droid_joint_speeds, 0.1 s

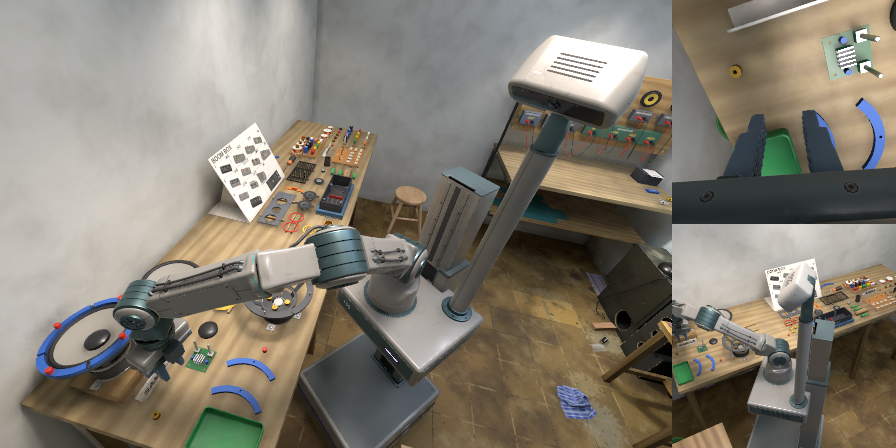R joints -18 52 -47 78 39 68 27, 659 -94 138, -1 0 -100, -87 -49 1, 30. Torso joints 506. Base. Camera 630 359 848, -52 -60 -62, -80 59 10

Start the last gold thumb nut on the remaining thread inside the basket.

[0.31, 0.44, 0.37, -0.81, -0.08, 0.08, -0.67, 0.73, 0.000, 0.000, 0.000, 0.00]
